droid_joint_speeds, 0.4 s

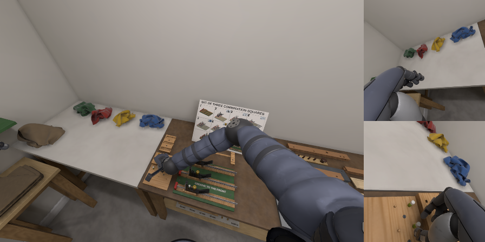R joints 72 13 -124 85 17 -46 101, 524 10 33, 6 2 -100, 94 35 6, 9, tips 16 30 124, 15 64 126, 6 43 74, -10 40 66, -21 39 60. L joints 103 97 -68 133 91 -87 37, 372 371 479, 0 0 -100, -100 0 0, 96, tips 15 12 123, 21 -106 124, 4 -106 125, -13 -107 122, -28 -104 102. Torso joints 890. Base. Camera 131 -20 745, 72 -18 -68, -24 -97 0

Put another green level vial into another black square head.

[-0.05, -0.01, 0.01, -0.06, -0.04, 0.02, 0.01, 0.90, 0.000, 0.000, 0.000, 0.000, 0.000, 0.000, 0.000, 0.000, 0.000, 0.000, 0.000, 0.000, 0.000, 0.000, 0.000, 0.00, 0.00, 0.00, 0.00, 0.00, 0.00, 0.00, 0.00, 0.000, 0.000, 0.000, 0.000, 0.000, 0.000, 0.000, 0.000, 0.000, 0.000, 0.000, 0.000, 0.000, 0.000, 0.000, 0.000, 0.000, 0.000, 0.000]
